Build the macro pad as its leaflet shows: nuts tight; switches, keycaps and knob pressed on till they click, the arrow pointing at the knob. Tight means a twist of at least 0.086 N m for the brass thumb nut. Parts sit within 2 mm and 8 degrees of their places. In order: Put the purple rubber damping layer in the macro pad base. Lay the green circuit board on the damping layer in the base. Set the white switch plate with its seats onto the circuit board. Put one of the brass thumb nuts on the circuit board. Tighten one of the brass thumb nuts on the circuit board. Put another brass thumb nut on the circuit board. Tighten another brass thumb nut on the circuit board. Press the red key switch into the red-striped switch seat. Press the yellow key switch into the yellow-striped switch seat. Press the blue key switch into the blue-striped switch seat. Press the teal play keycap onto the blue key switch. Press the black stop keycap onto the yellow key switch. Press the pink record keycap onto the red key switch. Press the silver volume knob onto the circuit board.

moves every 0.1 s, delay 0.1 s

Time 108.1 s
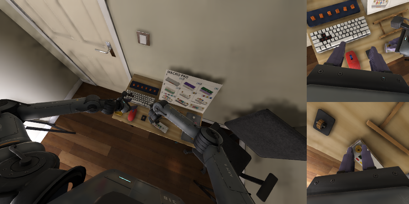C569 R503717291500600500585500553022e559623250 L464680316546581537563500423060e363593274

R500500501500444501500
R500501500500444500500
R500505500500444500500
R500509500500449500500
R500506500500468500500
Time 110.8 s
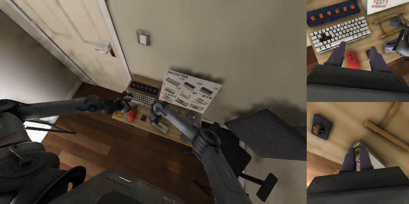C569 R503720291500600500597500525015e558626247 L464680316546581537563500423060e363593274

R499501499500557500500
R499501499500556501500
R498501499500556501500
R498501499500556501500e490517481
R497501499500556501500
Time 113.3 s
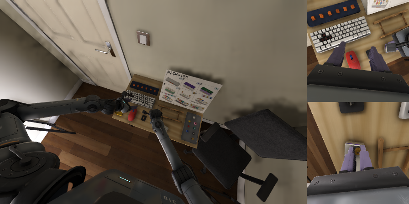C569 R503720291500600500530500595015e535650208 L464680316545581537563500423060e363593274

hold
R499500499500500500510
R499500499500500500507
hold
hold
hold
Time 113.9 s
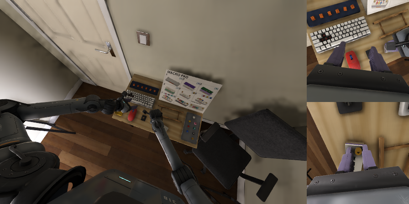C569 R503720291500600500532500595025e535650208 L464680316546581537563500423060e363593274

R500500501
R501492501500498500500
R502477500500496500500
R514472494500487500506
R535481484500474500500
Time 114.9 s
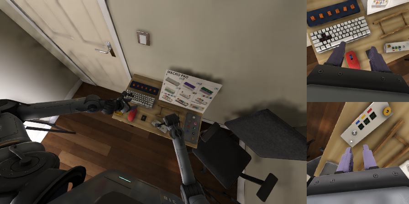C569 R530710278500600500451500587028e545654191 L464680316546581537563500423060e363593274

R546501479500450500500
R545500479500450500500e488499489
R545500480500450499500e486499496
R547501479499450499500e487500499
R550502477499451499500e488499504
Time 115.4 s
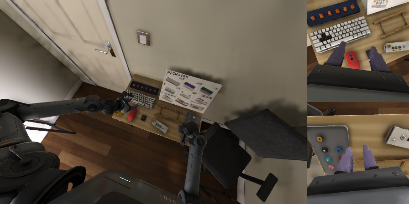C569 R553710268500600501402499519028e540653182 L464680316546581537563500423060e363593274

R549505478500454500500e495499507
R547511480500460500500e507500507
R537517484499470499500
R521520491500482499500
R508517496500491500500
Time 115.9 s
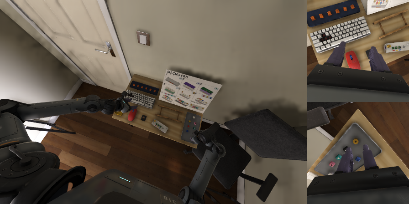C569 R579716256500600500420500440028e541654184 L464680316546581537563500423060e363593274

R502509498
R500503501
R500501501500500500500
R500500500
hold
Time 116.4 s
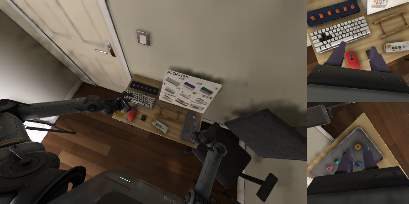C569 R580720255500600500423500436028e548654181 L464680316546581537563500423060e363593274

hold
R500506500
R500512499
R501513498
R500512499
R499509500
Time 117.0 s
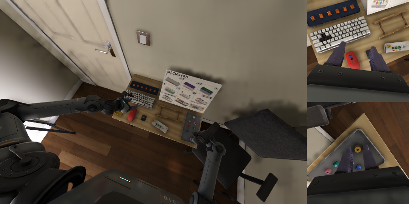C569 R580723255500600500423500436028e554653178 L464680316546581537563500423060e363593274

R500505500
R500502500
hold
hold
R500500500500500499472
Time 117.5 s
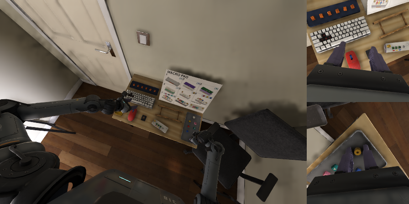C569 R580726255500600500423500436028e557653177 L464680316546581537563500423060e363593274

hold
hold
hold
hold
hold
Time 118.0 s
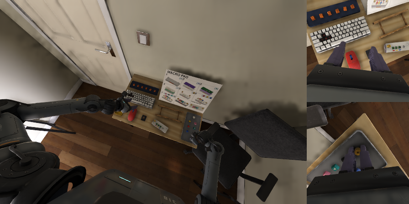C569 R580726255501600500423500436015e558652176 L464680316546581537563500423060e363593274

hold
hold
R499483501500496500500
R497467502500489500500
R484465506500473500500e447503524
R471470510499457500500e449499519
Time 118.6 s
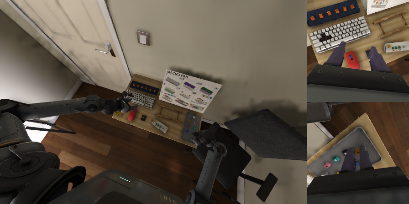C569 R579717255500600501432501427015e549653180 L464680316546581537563500423060e363593274

R464480512499449500500e469497509
R463489514500448500500e488498501
R465495513500448500500e497500500
R465498513500448500500e500501502
R465500513500448500500e502501503
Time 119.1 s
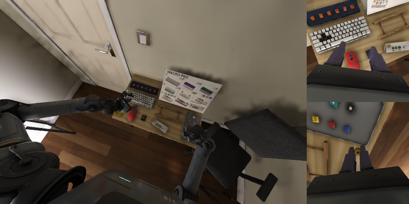C569 R561709262500600500513500401015e535653185 L464680316546581537563500423060e363593274

R466500513500448500500e503501505
R465500513500448501500e503500507
R463500514500448501500e503500510
R459503515500449500500e506500514
R459505515500453500500e510500516
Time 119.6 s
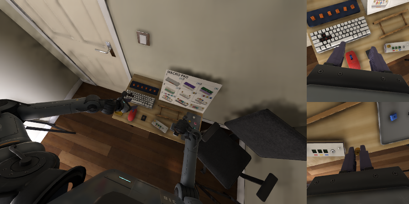C569 R539710270501600500594499467015e537653189 L464680316545581537563500423060e363593274

R469510511500466501500e516500514
R481514507500481501500e520500512
R493511503500492501500e515500508
R498505501500497501500e506501503
Re501501500
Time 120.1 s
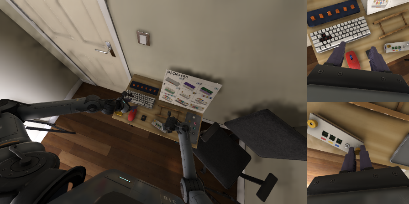C569 R528715275500600500599500512015e545653196 L464680316546581537563500423060e363593274

hold
hold
hold
R500504500
R500508499
R501507500501501500500
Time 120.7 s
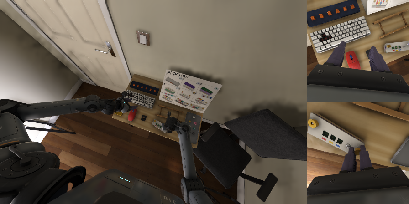C569 R527716275500600500599500513015e546653196 L464680316545581537563500423060e363593274

R501505500501497500500
R500504499500479500500
R500503500500461500500e507498511
R500502501500453500500
R500502500499452500500
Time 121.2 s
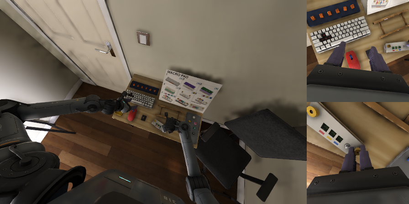C569 R527718275500600501591499542015e552653199 L464680316546581537563500423060e363593274

R500502500499452500500
R500503500499452500500
R500503501500453500500
R500502501500456500500e534483526
R500502500500473500500
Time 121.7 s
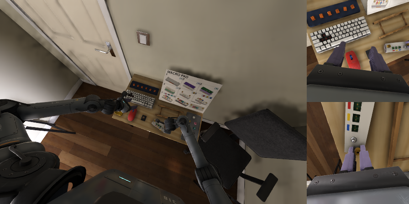C569 R527720275501600501520499598015e565648210 L464680316546581537563500423060e363593274

R501502500500491500500
hold
hold
R500501499500524500500e498501498
R500501500500548500500
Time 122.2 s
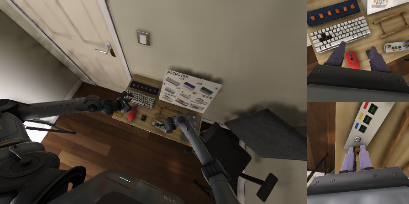C569 R527720275500600500496500600015e571645215 L464680316545581537563500423060e363593274

R500501500500556500500e482511484
R500501500500558501500
R499501501500558501500e466515469
R499501500500558500500e460515461
R499502499500558500500
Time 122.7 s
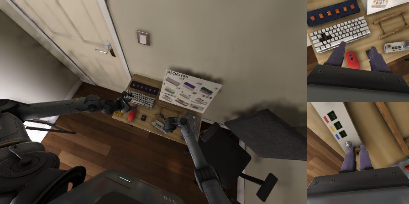C569 R528720275500600500582500557015e560650206 L464680316546581537563500423060e363593274

R499502498500558500500
R499502498500558500500
R499502498500558501500
R499502498500558501500
R499502498500558501500
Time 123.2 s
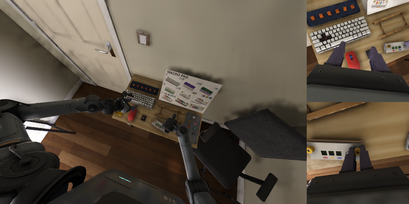C569 R528720275500600501589500454015e550653193 L464680316546581537563500423060e363593274

R499502499500557501500
R499502499500557501500
R499502498500558501500
R499502498500558501500
R499502498500558501500
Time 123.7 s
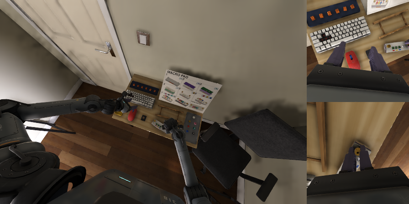C569 R528720275501600501500501400015e548654188 L464680316546581537563500423060e363593274

R499502499500558501500
R499502499500558501500
R499502499500558501500
R499502499500558501500
R499502499500558501500
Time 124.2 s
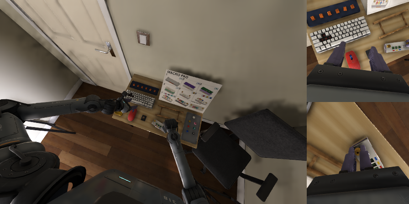C569 R528720275501600500417501444015e546654187 L464680316546581537563500423060e363593274

R499502499500558501500
R499502499500557501500
R499502499500557501500
R499502499500558501500
R499502499500558501500e483499510
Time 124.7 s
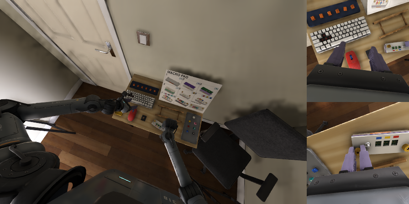C569 R528720275500600500417500556015e543654190 L464680316545581537563500423060e363593274

R499502499500558500500
R499502499500558500500
R499502499501558501500e477496506
R499502499501558501500e486498501
R499502498500554501510e495499498
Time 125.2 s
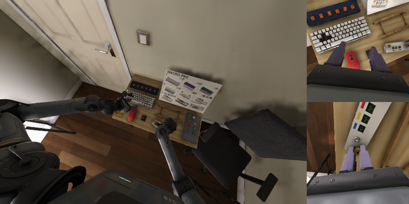C569 R528720275501600500512500599015e534652196 L464680316546581537563500423060e363593274

R499502498500533501507
R499502498500512500500
hold
R500499500500497500500
R500494501500476501500
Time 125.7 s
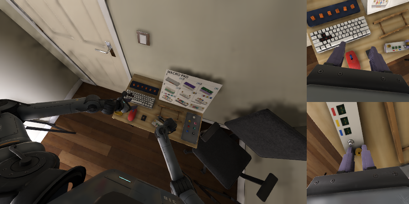C569 R527721274501600500559500581022e533652196 L464680316545581537563500423060e363593274

R500491500500455501500
R501494499500446500500
R500498500500444500500
R499500500500444500500
R500500500500444500500
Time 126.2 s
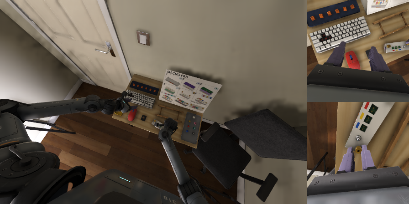C569 R527718275500600500484500599022e542653192 L464680316546581537563500423060e363593274

R501500499500444500500
R501500500500444500500
R499500500500444501500
R499500500500444501500
R500500500500444500500
